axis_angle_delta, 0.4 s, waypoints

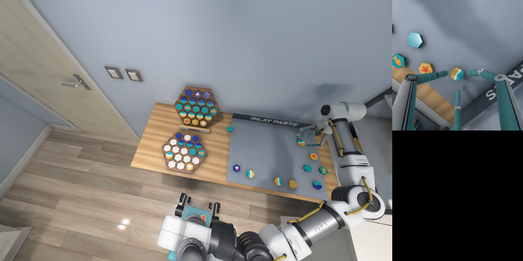R 663 -526 65, 0 0 -100, 94 35 0, 58, tips 0 -35 199, 31 18 200, -31 18 200. Base. Camera 132 7 878, 46 13 -88, 26 -97 -1

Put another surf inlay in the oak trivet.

position: -0.1 0.0 -3.5; gripper: 5.1; thumb: 0.0 0.4 0.0; index: -0.4 -0.1 0.0; middle: 0.4 -0.3 0.0
base: 0.0 0.0 0.0
